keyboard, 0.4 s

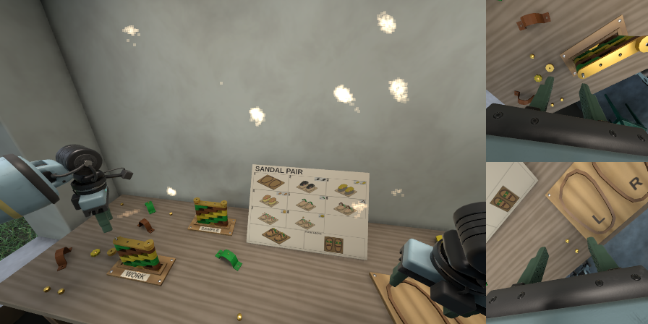R 348 369 176, 17 96 20, 76 1 -65, 66. L -414 378 368, -1 100 -2, 58 -1 -81, 44. Base. Camera 549, 0 43 90, 100 0 0

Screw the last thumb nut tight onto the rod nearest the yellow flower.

L> a31 f11 w10 q35
